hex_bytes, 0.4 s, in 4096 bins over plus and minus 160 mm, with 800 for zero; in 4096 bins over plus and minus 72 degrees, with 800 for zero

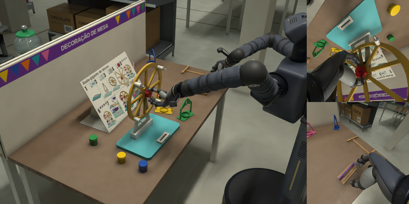R 371 931 1743, -45 89 -11, -3 10 99, 50, tips 15 14 124, 24 79 126, 6 79 125, -10 40 66, -21 39 60. L -7 796 1298, -85 -1 52, -10 -98 -19, 50, tips 15 -14 124, 24 -79 125, 6 -79 125, -10 -40 66, -22 -39 59. Base. Camera 1049, 0 54 84, 100 0 0

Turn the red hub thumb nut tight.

8008008008008008007A08008008008008008008008008008008008008008008007FB8118007FB7F83067AA80080080080080080080080080080080080080C8007FC800800800
